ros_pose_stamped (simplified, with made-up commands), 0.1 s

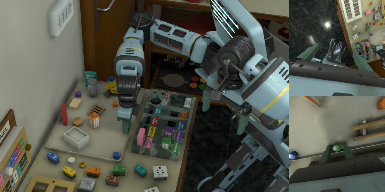R 432 -311 19, 1 0 -100, -69 -73 -1, 36. L 399 159 434, 0 -1 -100, 22 -98 1, 110. Base. Camera 1053 807 1255, -40 -65 -64, -86 51 3
right_pose: {position: {x: 0.4316, y: -0.3112, z: 0.0191}, orientation: {x: -0.929, y: 0.370, z: -0.003, w: 0.002}}
right_gripper: {position: 0.0362}
left_pose: {position: {x: 0.3989, y: 0.1593, z: 0.4338}, orientation: {x: 0.994, y: 0.108, z: 0.001, w: 0.003}}
left_gripper: {position: 0.1100}
base: {forward: 0.0000, left: 0.0000, turn_left: 0.000}

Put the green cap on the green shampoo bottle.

right_pose: {position: {x: 0.4315, y: -0.3113, z: 0.0191}, orientation: {x: -0.929, y: 0.370, z: -0.003, w: 0.002}}
right_gripper: {position: 0.0212}
base: {forward: -0.0001, left: 0.0001, turn_left: 0.000}
